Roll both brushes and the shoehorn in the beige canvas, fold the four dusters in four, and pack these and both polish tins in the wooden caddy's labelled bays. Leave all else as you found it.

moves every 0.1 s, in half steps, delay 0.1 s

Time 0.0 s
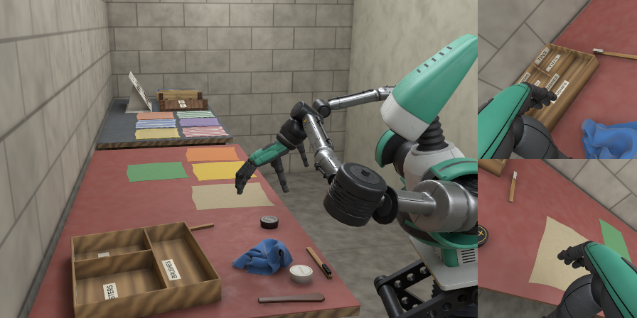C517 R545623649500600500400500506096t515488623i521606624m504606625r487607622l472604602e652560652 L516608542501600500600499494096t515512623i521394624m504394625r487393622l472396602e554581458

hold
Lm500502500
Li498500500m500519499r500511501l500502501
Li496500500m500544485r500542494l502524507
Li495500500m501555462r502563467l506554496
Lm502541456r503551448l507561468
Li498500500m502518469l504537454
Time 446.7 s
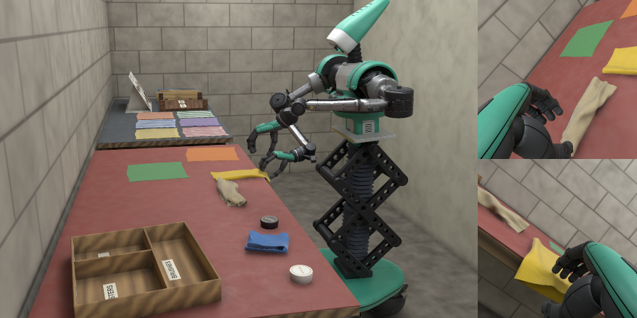C517 R532664747436575480429433477047t515516624i521578625m504578625r488579622l472581610e552601830 L520618669484599505593517468040t515481625i521426625m504426625r487425622l472423609e633567642

R489506496t500498500i500502500m500501500r500502500l500501499
R489504496t500493500i500507500m500506500r500506500l500506499
R488504498t500498500i500501500m500501500r500501500l500502500
R488504498t500493500i500506500m500507500r500506500l500507500
R489502496
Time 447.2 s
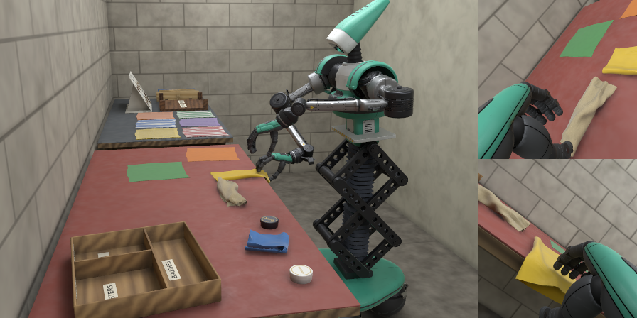C517 R529665746436575480429433477059t515510624i521584625m504583625r487584622l472587609e553601830 L520618669484599505593517468040t515481625i521426625m504426625r487425622l472423609e633567642

R493500496
hold
hold
hold
R494500499498500502500
R486502497
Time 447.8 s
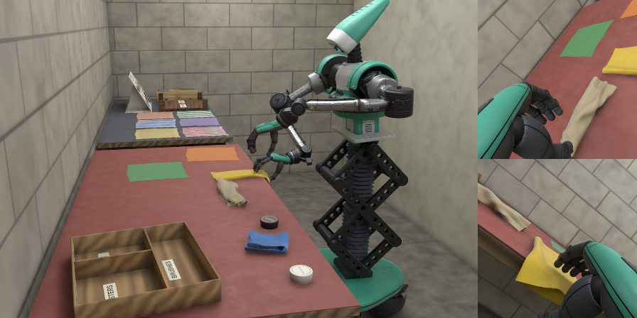C517 R527665746436574480429433478068t515505624i522588625m504588625r487588622l472591609e553601829 L520618669484599505593517468040t515481625i521426625m504426625r487425622l472423609e633567642

R485502495e498494491
R485502495
R485500495
R485500495
R487496495
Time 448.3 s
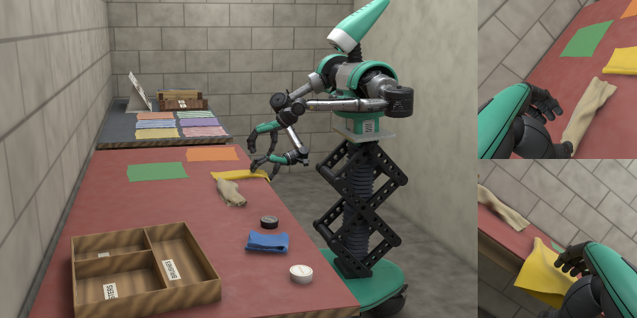C517 R523666744436574480429433478068t515505624i522588625m504588625r487588622l472591609e552600828 L520618669484599505593517468040t515481625i521426625m504426625r487425622l472423609e633567642

R490494498
R494494499
R496494499t500502500i499498500m500498500r500498500l500498500
R500492500t500506500i499497500m500499500r500494500l500494500
R504494501t500503500i500497500m500498500r500498500l500497500
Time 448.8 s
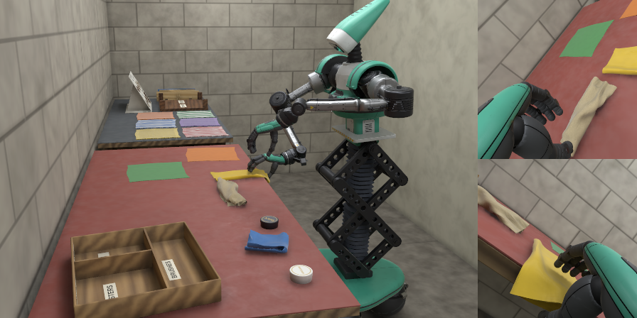C517 R521665744436574480429433478066t515506624i521587625m504588625r487587622l472589609e552599828 L520618669484599505593517468040t515481625i521426625m504426625r487425622l472423609e633567642

R504496501t500504500i500498500r500496500l500496500
R504496501t501510500i500494500m500496500r500496500l500496500
R504494503t500503500i500496500m500495500r500497500l500498500
R505494503t500503500i500495500m500495500r500496500l500497500
R506496501m500495500
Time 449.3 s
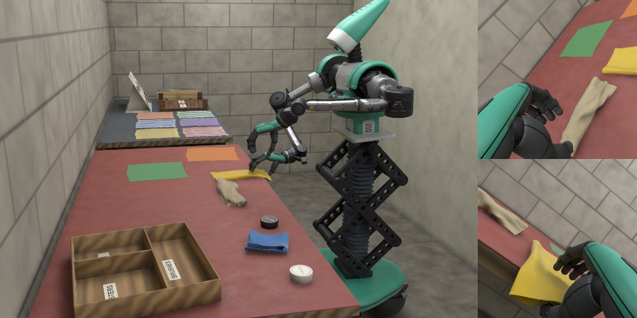C517 R522663744436574480429433478052t515515624i521581625m504583625r488581622l472583609e551599829 L520618669484599505593517468040t515481625i521426625m504426625r487425622l472423609e633567642

R504496501t500505500i500497500m500499500r500495500l500496500
R504496501t501514498i500494499m500498499l500496500
R504496503t500503500i500496500m500495500r500495500l500496500
R504496503t500501500i500496500
R504496501t499500501i500497501m500496501r500496500l500496500
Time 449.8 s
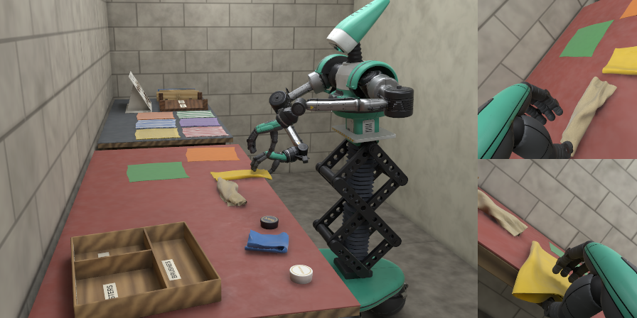C517 R523662744436574480429433478039t516522624i521575625m504577625r488575622l472577609e551599830 L520618669484599505593517468040t515481625i521426625m504426625r487425622l472423609e633567642

R504496501i500497500m500495500
R506496501t500504500m500498500r500496500l500495500
R504496503t501512498i500493499m500495499r500495500l500495500
R504496503t500504500i500496500m500495500r500495500l501495500
R504496501t500502500i500496500m500495500
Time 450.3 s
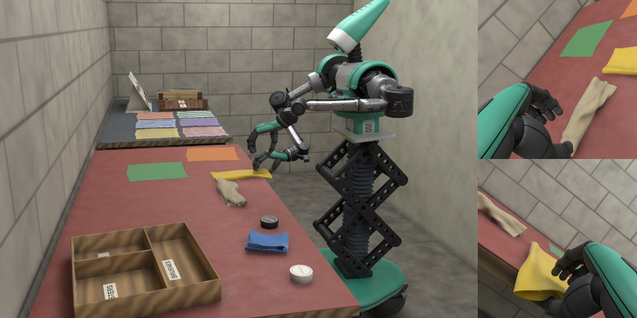C517 R524662745436574480429433478026t516529624i521568625m504571625r488569622l472570609e551599830 L520618669484599505593517468040t515481625i521426625m504426625r487425622l472423609e633567642

R506496501t499501501i500497501m500495500r500496500l500496500e495494497
R506494501t499500500i500498500m500498500
R504496501t500506498i500497499m500498499r500496500l500496500
R502496500t500501500i500497500m500498500l500498500
R504496503t500502500i500496500m500496500r500495500l500495500
